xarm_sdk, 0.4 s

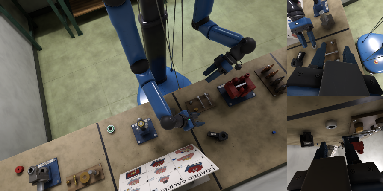R 551 -14 62, 7 79 -61, -100 7 -3, 45. L 386 97 179, 4 -77 -64, -86 30 -42, 46. Base. Camera 757 -296 1071, -41 5 -91, 36 93 -11
right.set_servo_cartesian([550.6, -13.7, 62.1, -177.5, 52.3, -92.0])
right.set_gripper_position(404)
left.set_servo_cartesian([386.4, 97.3, 179.4, -146.6, -40.4, -132.4])
left.set_gripper_position(412)
base.move(0.0, 0.0, 0.0)

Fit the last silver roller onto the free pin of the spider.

right.set_servo_cartesian([551.1, -10.7, 56.3, -179.9, 52.0, -93.4])
left.set_servo_cartesian([385.9, 97.2, 179.8, -146.6, -40.4, -132.4])
base.move(0.2, 0.0, 0.0)
